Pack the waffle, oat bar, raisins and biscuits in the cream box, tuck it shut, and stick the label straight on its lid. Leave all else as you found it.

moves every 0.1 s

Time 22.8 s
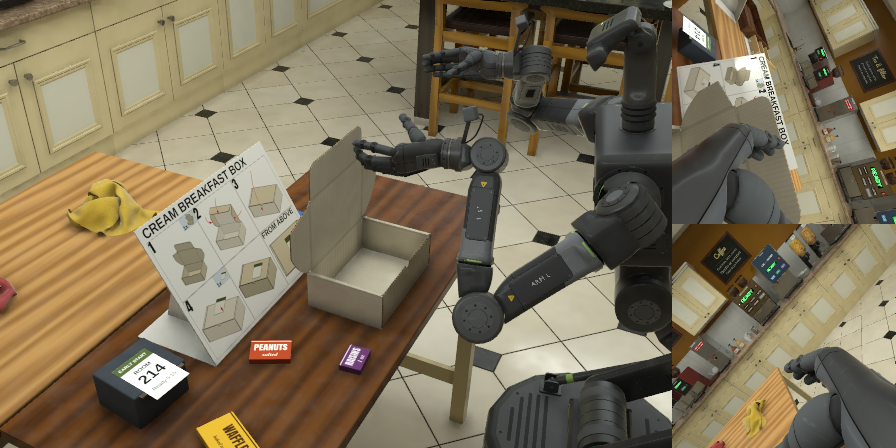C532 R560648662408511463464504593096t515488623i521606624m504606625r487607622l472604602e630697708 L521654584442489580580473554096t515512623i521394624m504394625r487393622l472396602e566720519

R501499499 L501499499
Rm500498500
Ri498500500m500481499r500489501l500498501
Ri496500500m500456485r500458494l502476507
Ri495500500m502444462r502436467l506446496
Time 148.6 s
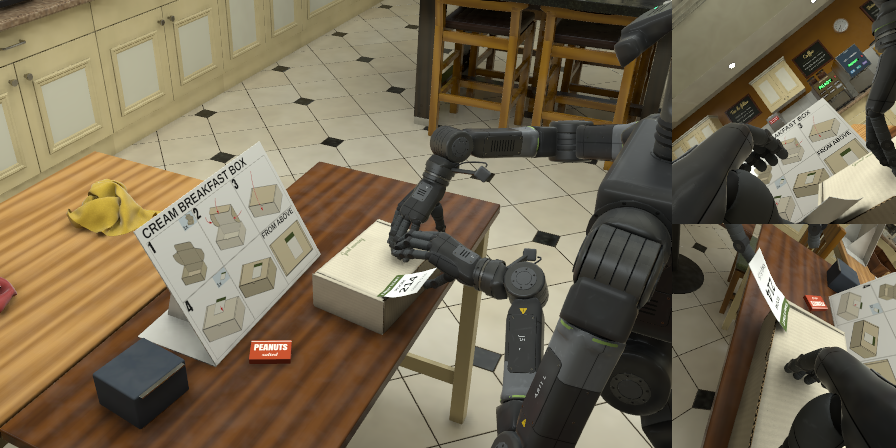C532 R545717576507600502425507434096t515488623i521606624m504606625r487607622l472603603e629677619 L536698531436564543553577464071t515497624i521411625m504410625r487410622l472409608e568719429

Rm500504500
hold
hold
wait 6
Lt500501500
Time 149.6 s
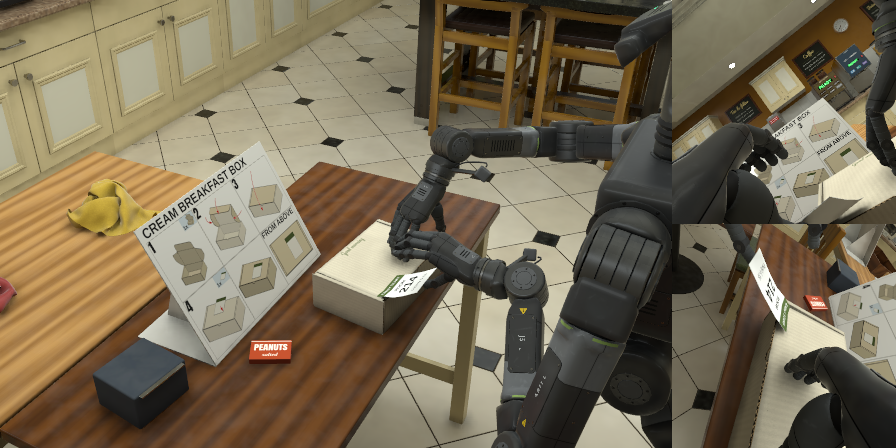C532 R545717576507600502425507434096t515488623i521606624m504606625r487607622l472603603e630677619 L536698531436564543553577464071t515497624i521411625m504410625r487410622l472409608e568719429

Rm500505500 Lt500500501i500502500m500502500r500501500l500503501
R500499499 L499497500t500499500i500505500m500505500r500505500l500507501
R500493500 L499494500t501500500i500505500
R500484508 L499488500t500502500i500505500m500505500r500505500l500505500
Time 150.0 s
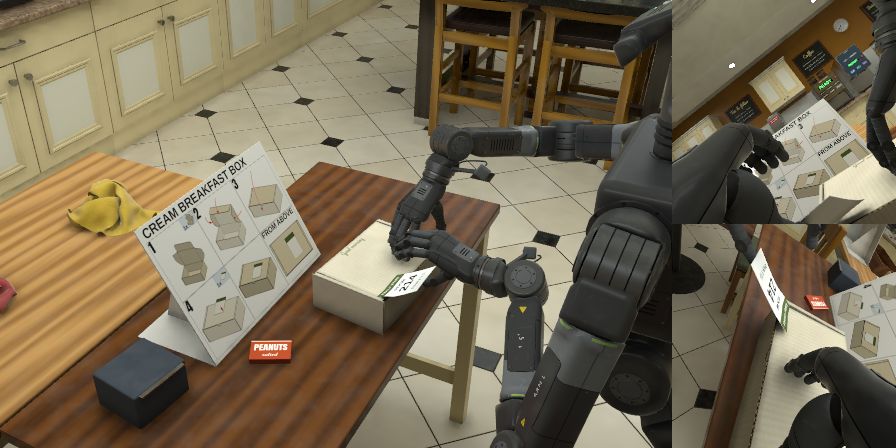C532 R545716576508600503425508434096t515488623i521606624m504611625r487607622l472603603e629677619 L536697531437564543553577464066t515497625i521416625m504415625r487415622l473416609e568719430

R500475520m500498500 L499483502i500505500m500505500r500505500l500504500
R501476536501500498500m500496500 L498483510501500501500t500502500i500505500m500505500r500505500l500504500
R501483547 L496488520501501502500i500505500m500505500r500505500l500504500
R502488553 L494495528501501503500t500501500i500505500m500505500r500505500l500504500
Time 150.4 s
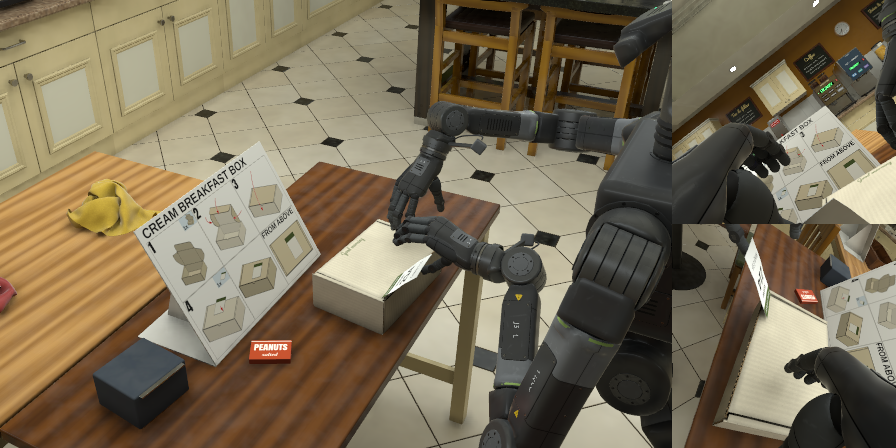C532 R545708591510599503425510434096t515488623i521606624m504607625r487607622l472603603e630672622 L535691536436563544552578465063t515499625i521422625m504421625r487421622l473420609e566720437

R502490553500501499500m500499500 L493500532501501504500i500505500m500505500r500505500l500504500e493501526
R501491544 L493502533501501504500t500501500i500505500m500505500r500505500l500504500
R501493532501500499500 L493502532502502504500t500501500i500505500m500505500r500505500l500504500
R500495517 L493502532502502504500i500505500m500505500r500505500l500504500
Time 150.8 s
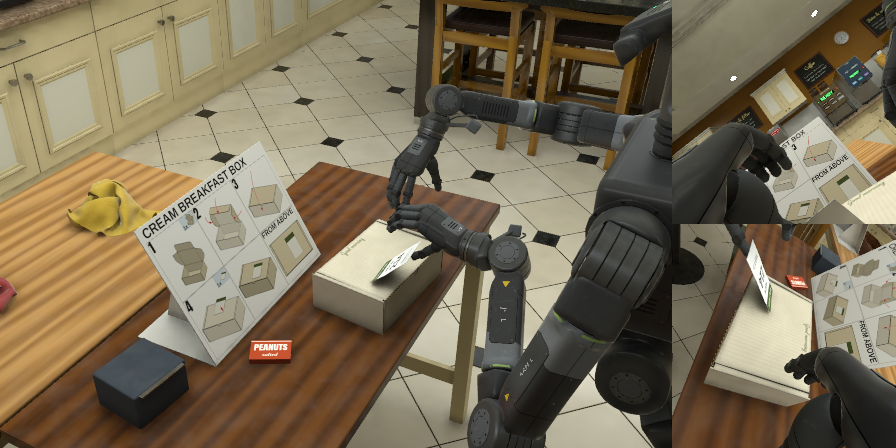C532 R546705607511599503425510435096t515488623i521606624m504607625r487607622l472603603e632669623 L531692549433558546547581465058t515500625i521428625m504427625r487427622l473425609e564721447

R500497507 L493503532502502504500i500505500m500505500r500505500l500504500
R500499500 L493502532502501504500t500501500i500505500m500505500r500505500l500505500
L493502532502501504500i500505500m500505500r500506500l500505500e494497524
L493503532502502504500i500505500m500505500r500506500l500505500
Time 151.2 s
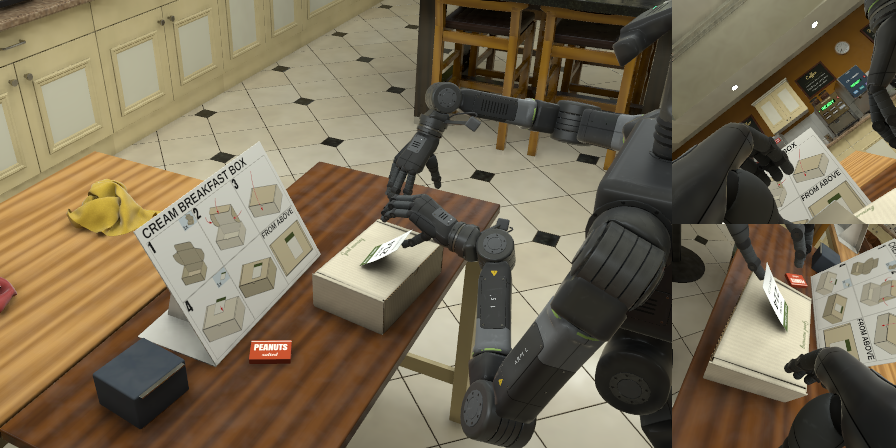C532 R546705608511599504425511435096t515488623i521606624m504607625r487607622l472603603e632668623 L528693562431554548542584466053t515502625i521434625m504433625r487433622l473431609e563720457

L493503531502502504500t500501500i500505500m500505500r500506500l500505500
L494502526501502503500i500505500m500505500r500506500l500505500
L496501520501501502500t500501500i500505500m500505500r500506500l500506500
L498500511t500501500i500505500m500505500r500506500l500506500
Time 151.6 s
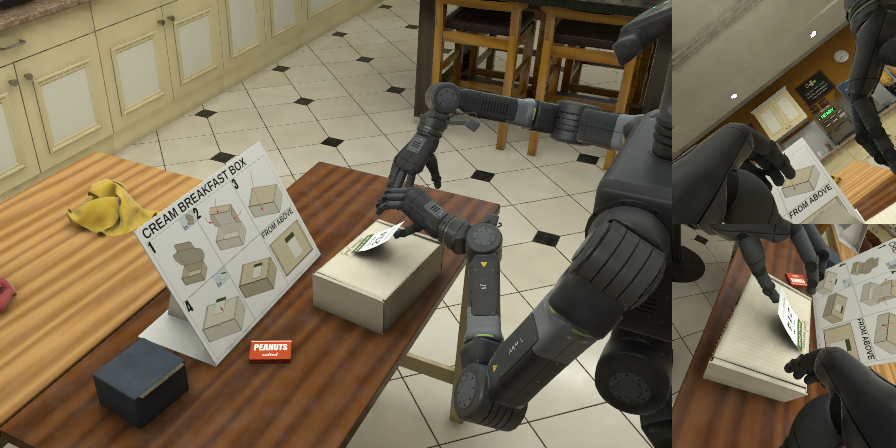C532 R546705608511599504425511435096t515488623i521606624m504607625r487607622l472603603e632668623 L526694573430550550538586467048t515503625i521440626m504439626r487441622l472438609e561719465

Li500505500m500506500r500506500l500506500
Lt500501500i500506500m500506500r500506500l500506500
Li500506500m500506500r500506500l500506500
Li500506500m500506500l500505500
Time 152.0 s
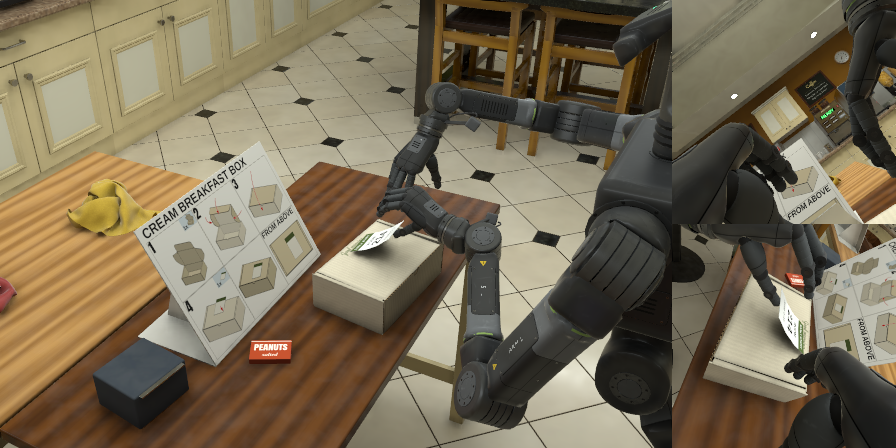C532 R546705608511599504425511435096t515488623i521606624m504607625r487607622l472603603e632668623 L526694573430550550538586467042t515504625i521447626m504446626r487448622l472445610e561718466

Lt500496501i500501499m500500499r500503500l500504500
Lt500492501i499502498m500500499
L501498498t500491501m500499499
L501498497i500501499r500501499l500501500
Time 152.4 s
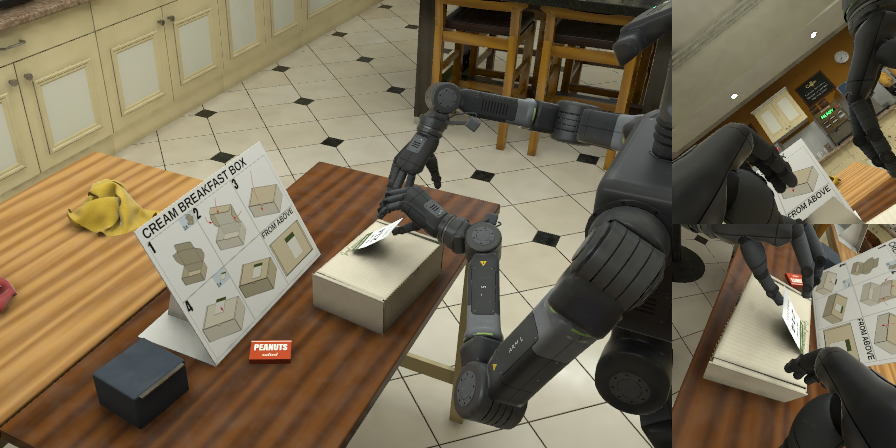C532 R546705608511599504425511435096t515488623i521606624m504607625r487607622l472603603e632668623 L526694573430550551538586467033t515496626i520449624m504447625r487450622l472448610e561718466

hold
Lt500498500i500501500m500501500r500501500
hold
hold
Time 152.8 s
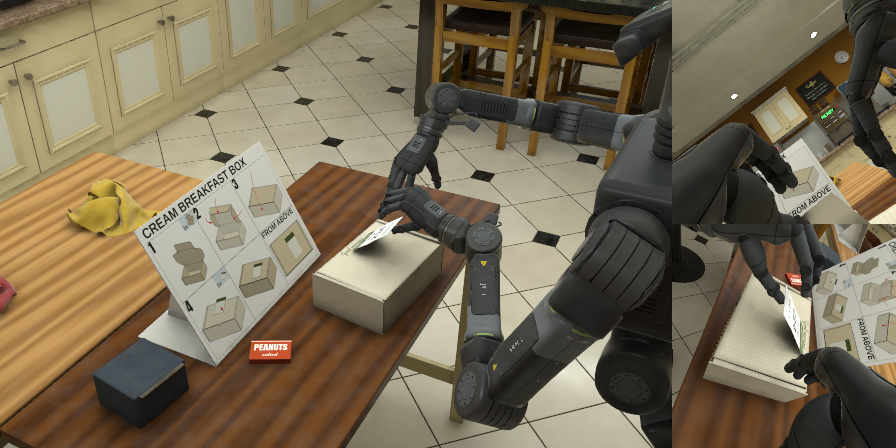C532 R546705608511599504425511435096t515488623i521606624m504607625r487607622l472603603e632668623 L526694573430550550538586467029t515494626i520450624m504448625r487451622l472449610e561718465

Lt500496500i500503500m500503500r500502500l500502500
Lt500485498i500508499m500508500
Lm500507499
Lt500488498m500505499
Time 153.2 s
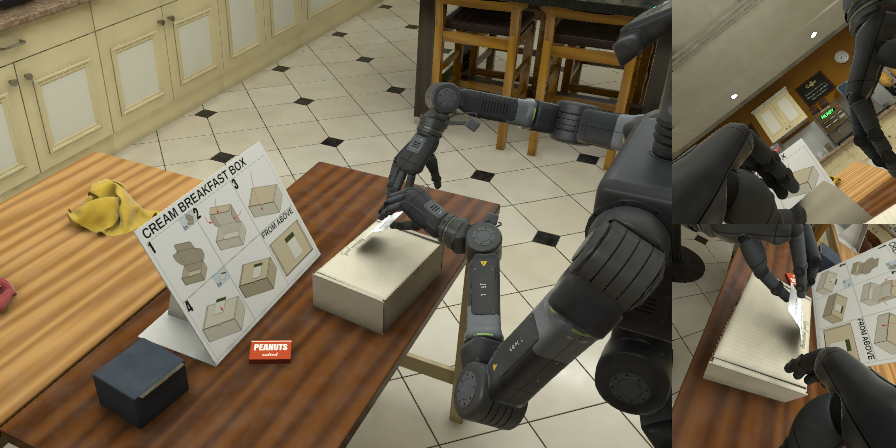C532 R546705608511599504425511435096t515488623i521606624m504607625r487607622l472603603e632668623 L526694573430550550538586467010t515481624i521457623m504455624r487453622l472451610e561718465

hold
hold
hold
Lt500499500
